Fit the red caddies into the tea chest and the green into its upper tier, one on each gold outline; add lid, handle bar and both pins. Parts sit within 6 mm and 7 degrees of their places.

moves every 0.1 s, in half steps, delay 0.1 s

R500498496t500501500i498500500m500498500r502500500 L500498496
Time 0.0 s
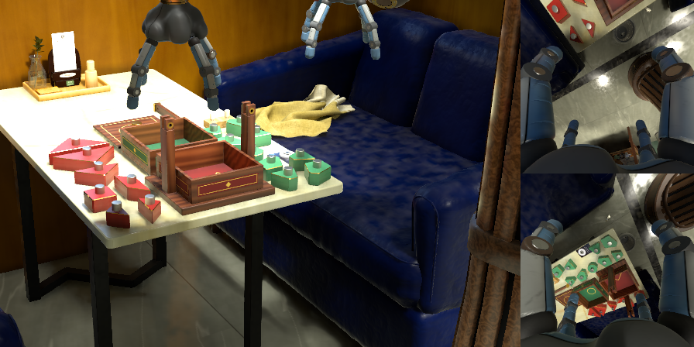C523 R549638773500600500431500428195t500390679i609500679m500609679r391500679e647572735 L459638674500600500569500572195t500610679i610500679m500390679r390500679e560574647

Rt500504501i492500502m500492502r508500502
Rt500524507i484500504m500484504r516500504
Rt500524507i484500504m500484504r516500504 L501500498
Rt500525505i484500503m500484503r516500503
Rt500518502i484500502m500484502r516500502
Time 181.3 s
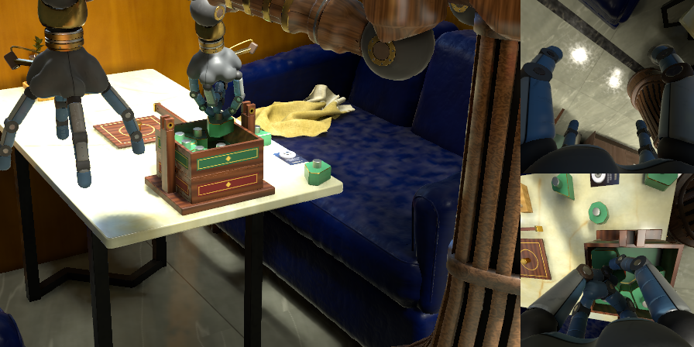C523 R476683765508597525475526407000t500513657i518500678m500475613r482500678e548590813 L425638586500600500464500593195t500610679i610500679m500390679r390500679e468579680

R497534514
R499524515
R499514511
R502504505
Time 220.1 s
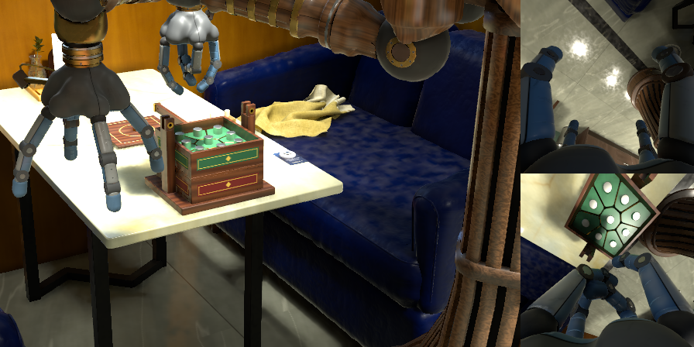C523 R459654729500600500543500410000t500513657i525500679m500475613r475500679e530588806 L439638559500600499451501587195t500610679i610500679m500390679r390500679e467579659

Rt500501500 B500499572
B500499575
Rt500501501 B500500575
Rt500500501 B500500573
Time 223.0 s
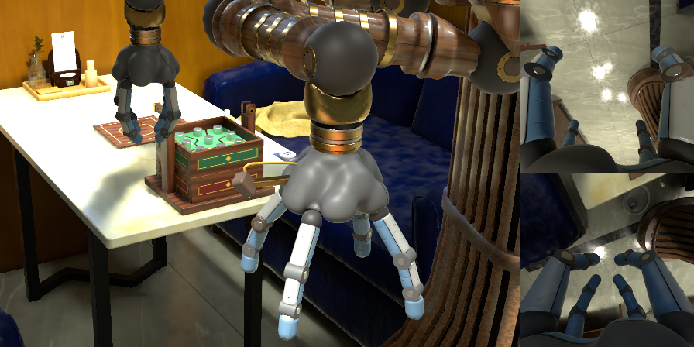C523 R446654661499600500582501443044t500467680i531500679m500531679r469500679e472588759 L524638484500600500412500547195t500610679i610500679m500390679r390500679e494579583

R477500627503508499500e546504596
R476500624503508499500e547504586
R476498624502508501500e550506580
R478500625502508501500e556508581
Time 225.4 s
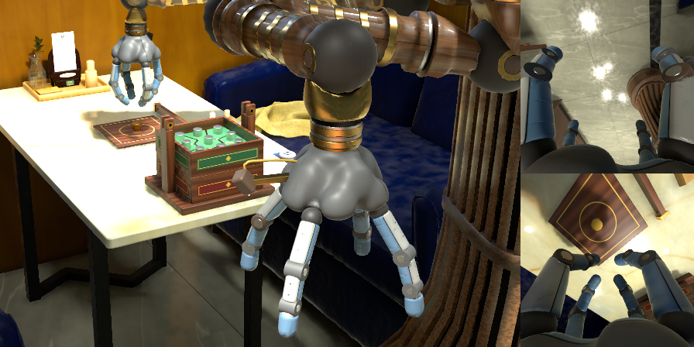C523 R414699834497600501555502416043t500468679i532500679m500531679r468500679e519614816 L524638485500600500412501547195t500610679i610500679m500390679r390500679e494579583

R485574580505506503500
R490548551505504503500
R493522523
R497506505
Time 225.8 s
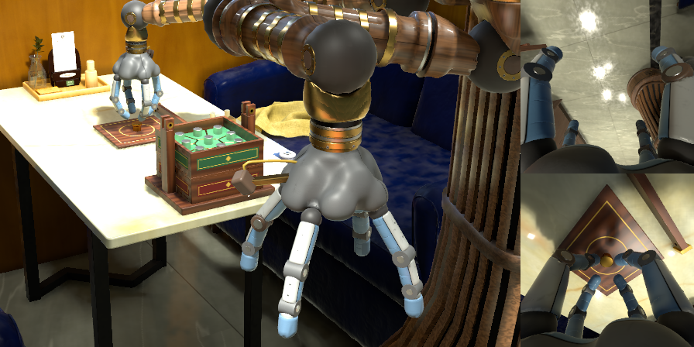C523 R412711847497600502552504415043t500468679i532500679m500531679r468500679e511621809 L524638485500600500412501547195t500610679i610500679m500390679r390500679e494579583

R499498497
hold
hold
hold
hold
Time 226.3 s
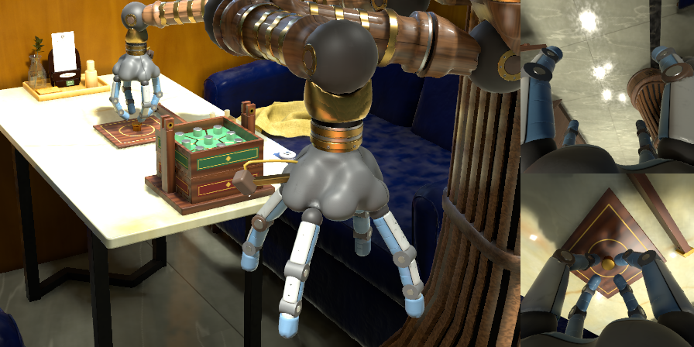C523 R412711847496600503552505415043t500468679i532500679m500531679r468500679e512621810 L524638485500600500412501547195t500610679i610500679m500390679r390500679e494579583

R502496496
R503494495
hold
hold
R502498496
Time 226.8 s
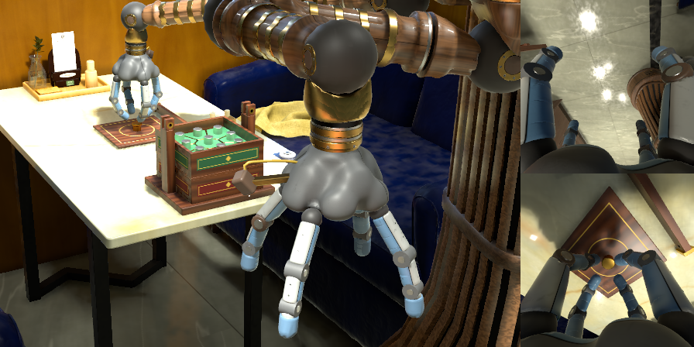C523 R412711847496600503552505415043t500468679i532500679m500531679r468500679e512621810 L524638485500600500412501547195t500610679i610500679m500390679r390500679e494579583

R502504496
R504510497
R504522497
R504532497
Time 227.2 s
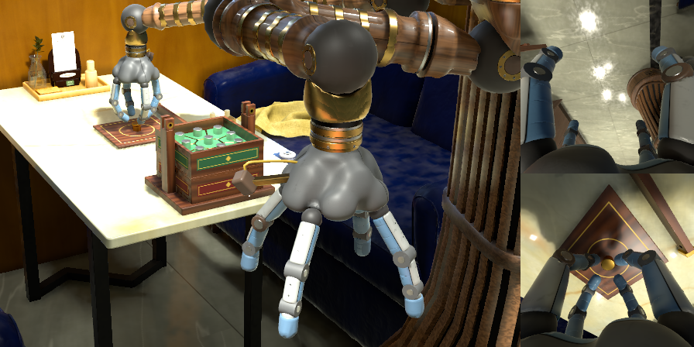C523 R412714847496600503552505415043t500468679i532500679m500531679r468500679e511623809 L524638485500600500412501547195t500610679i610500679m500390679r390500679e494579583

R504528497500502500500
R504514500
R504502500
hold
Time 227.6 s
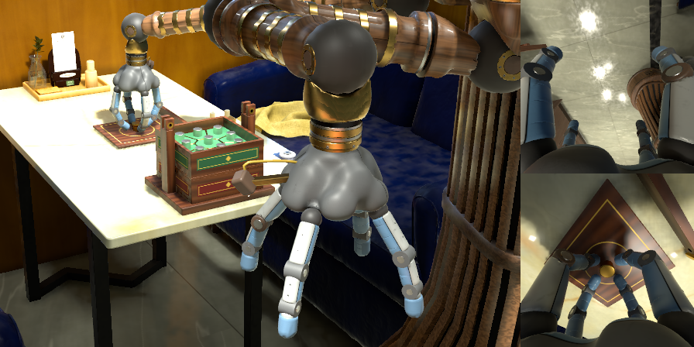C523 R412719847496600503552505414043t500468679i532500679m500531679r468500679e510625807 L524638485500600500412501547195t500610679i610500679m500390679r390500679e494579583

hold
hold
Rt500502500i497500500m500497500r503500500
Rt500508500i491500500m500492500r509500500
Rt500511500i488500500m500488500r513500500
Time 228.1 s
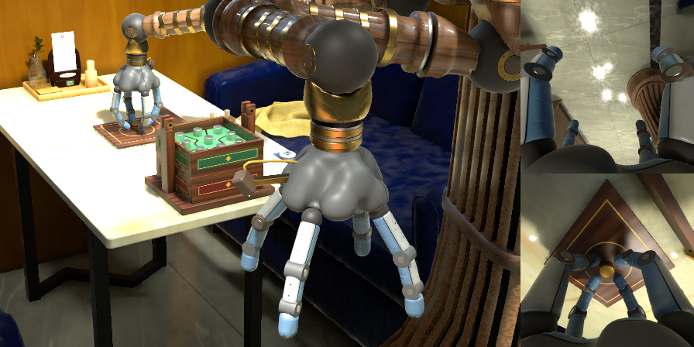C523 R412719847496600503552505414041t500470679i530500679m500530679r470500679e510625808 L524638485500600500412501547195t500610679i610500679m500390679r390500679e494579583

Rt500511501i489500500m500489500r508500500
Rt500503498i494500497m500494497r506500497
Rt500507494i488499492m500489492r512500492
Rt500512491i482499488m500482488r519500488
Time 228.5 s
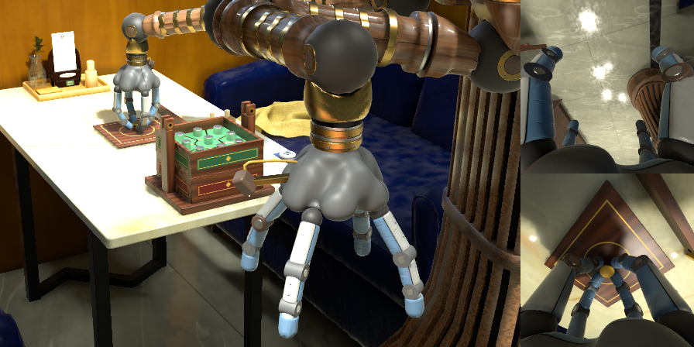C523 R412719847496600503552505414026t500476679i523501680m500522679r477500679e510625808 L524638485500600500412501547195t500610679i610500679m500390679r390500679e494579583

Ri482499489r519500489
hold
hold
Rr518499490
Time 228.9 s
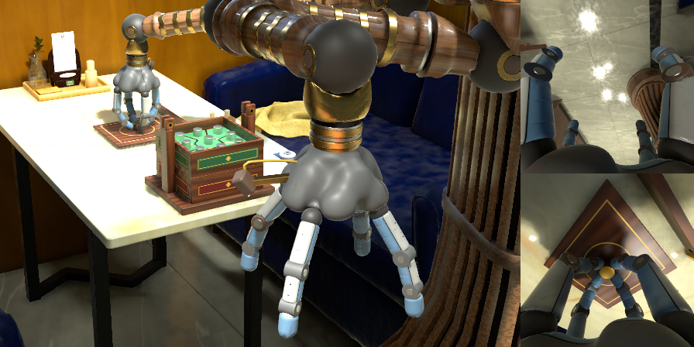C523 R412719847496600503552505414024t500477678i521500678m500521677r479500678e511625808 L524638485500600500412501547195t500610679i610500679m500390679r390500679e494579583

hold
R503492499
hold
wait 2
R506488492
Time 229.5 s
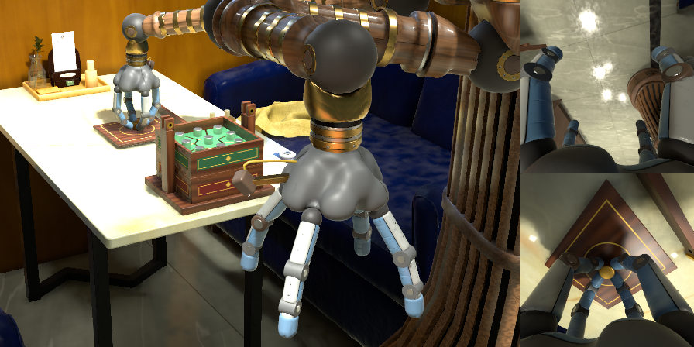C523 R412719847496600503552505414023t500477678i521500678m500521677r479500678e510625808 L524638485500600500412501547195t500610679i610500679m500390679r390500679e495579583

R512480486e510488512
R522460469e531476531
R532438449m500485492r518498490
R543426436
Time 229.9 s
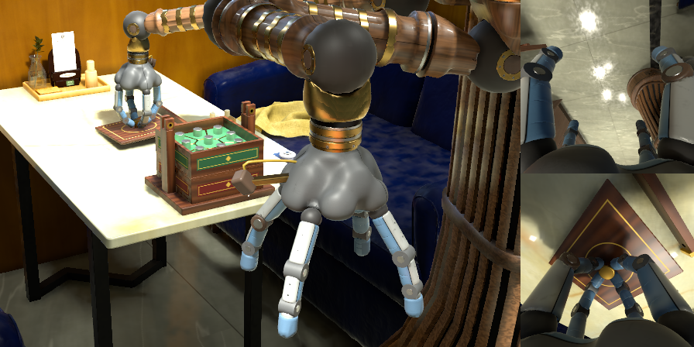C523 R415713842496600504552506414022t500478677i521500677m500519677r479500677e520620816 L524638485501600500412501547195t500610679i610500679m500390679r390500679e494579583

R547418427
R548414421t500512493i484498491m499487493e547464532
R549412419e540458527
R552412418e534458521
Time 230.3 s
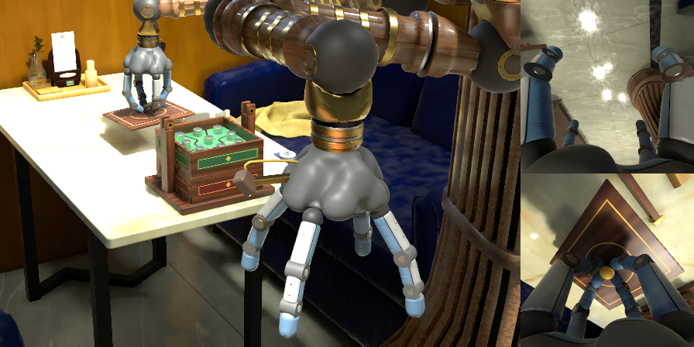C523 R425696826495600505551507415022t500478677i521500677m500519677r479500677e534612824 L524638485500600500412501547195t500610679i610500679m500390679r390500679e495579583

R552410418e530460517
R552408418e521460512
R552410418e520462510
R552412418e513458506
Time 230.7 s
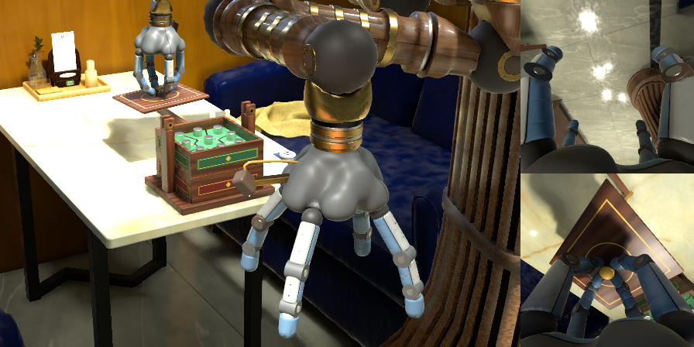C523 R434679810495600505551507414022t500478677i521500677m500519677r479500677e541605828 L524638485500600500412501547195t500610679i610500679m500390679r390500679e495579583

R550416418r517497491e507460504
R552434418e504474502
R552452418e500480500 Le499496502
R552474418e496490498
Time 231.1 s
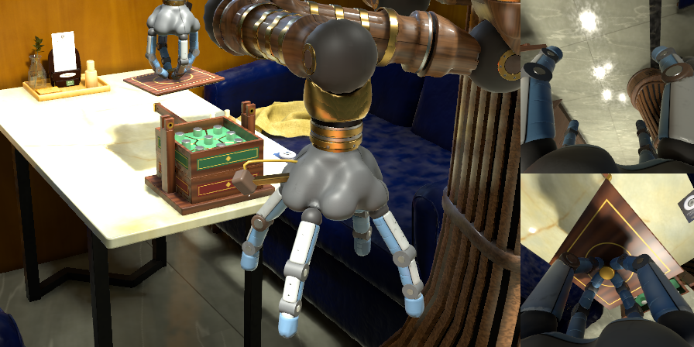C523 R446662792495600504551506414022t500478677i520500677m500519677r479500677e546596829 L524637484500600500412501547195t500610679i610500679m500390679r390500679e494578583

R550488418e491494496
R550492418e488498496
R551494416i484497492m499488494r517497491e483500494
R550494418e480498495
